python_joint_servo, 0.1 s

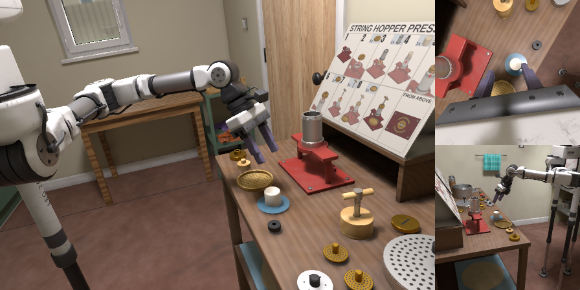R joints -89 90 85 113 80 69 19, 701 180 140, 35 -29 -89, -66 -75 -2, 58. Torso joints 672. Base. Camera 593 -474 467, -2 92 -40, 99 -5 -15
arm.servo_j([-1.553, 1.577, 1.480, 1.973, 1.400, 1.200, 0.324])
arm.gripper.move(0.058)
torso.move(0.672)
base.move(0.000, 0.000, 0.000)

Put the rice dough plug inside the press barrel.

arm.servo_j([-1.633, 1.572, 1.554, 2.178, 1.699, 1.031, -0.242])
